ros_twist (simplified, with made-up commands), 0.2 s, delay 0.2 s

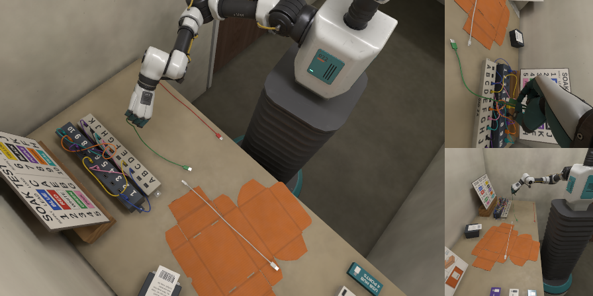R 472 -445 1067, 34 -40 -85, 73 68 -3, 0, tips 17 38 106, 19 52 108, 7 45 64, -10 43 58, -22 41 52. Base. Camera 790 13 2041, -39 -15 -91, -56 82 11

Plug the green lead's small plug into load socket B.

twist: {linear: {x: -0.004, y: 0.006, z: 0.004}, angular: {x: 0.00, y: 0.00, z: 0.00}}
gripper: {position: 0.000}
thumb: {thumb_x: 0.000, thumb_y: 0.000, thumb_z: 0.000}
index: {index_x: 0.000, index_y: 0.000, index_z: 0.000}
middle: {middle_x: 0.000, middle_y: 0.000, middle_z: 0.000}
ring: {ring_x: 0.000, ring_y: 0.000, ring_z: 0.000}
little: {little_x: 0.000, little_y: 0.000, little_z: 0.000}
cmd_vel: {linear: {x: 0.031, y: -0.086}, angular: {z: 0.00}}
